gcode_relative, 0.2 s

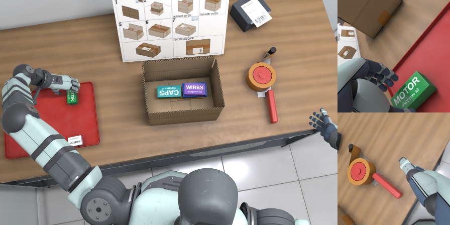R 438 -332 222, 31 88 -36, 43 -47 -77, 24, tips 46 87 62, 22 120 82, 4 128 88, -15 121 82. L 423 509 61, -2 6 -100, -35 93 6, 50, tips 13 -8 104, 17 -71 106, 3 -71 105, -10 -71 102. Base. Camera 110 62 1222, 25 4 -97, 18 -98 1

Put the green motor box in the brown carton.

T1 G91 G1 X0.4 Y-0.1 Z-0.2 A0.0 B0.0 C0.0 S24.3
T2 G91 G1 X-0.4 Y-4.8 Z-19.1 A0.0 B-0.1 C-0.6 S50.1
